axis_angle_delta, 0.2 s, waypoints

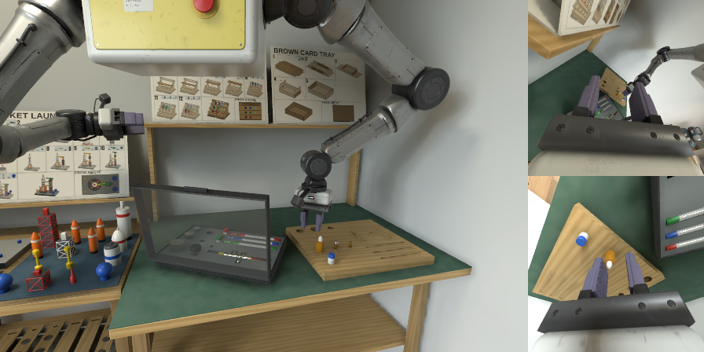R 164 -287 123, 0 0 -100, 32 95 0, 30. L 255 250 391, 47 -88 0, -76 -41 50, 47. Base. Camera -562 -199 422, 97 7 -22, 7 -100 2

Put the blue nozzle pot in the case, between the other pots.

right position: -2.7 -4.2 -1.0; rotation: -0.02 0.04 -1.00 1.2
left position: 0.0 0.0 0.0
base: 0.0 0.0 0.0
